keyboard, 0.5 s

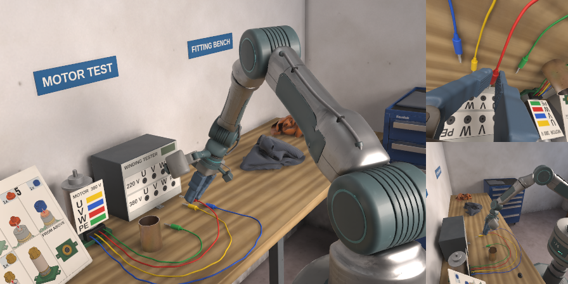R -109 606 1216, -48 87 9, -55 -22 -81, 11. Camera 1498, -2 33 94, 100 6 0

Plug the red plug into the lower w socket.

> a42 f9 w72 i6 e1 l5 x11
